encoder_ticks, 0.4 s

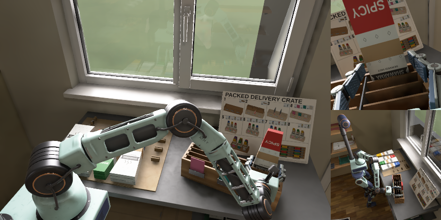R joints 61 70 -27 82 123 81 39, 401 -616 147, 94 -25 -24, -26 -97 0, 97. Torso joints 381. Base. Camera -342 -384 846, 82 18 -55, 21 -98 -1
2740,2842,1739,2984,3445,2966,2495,97,381,0,0,2048

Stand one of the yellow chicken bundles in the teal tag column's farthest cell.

2748,2830,1735,3009,3435,2983,2485,97,382,0,0,2048
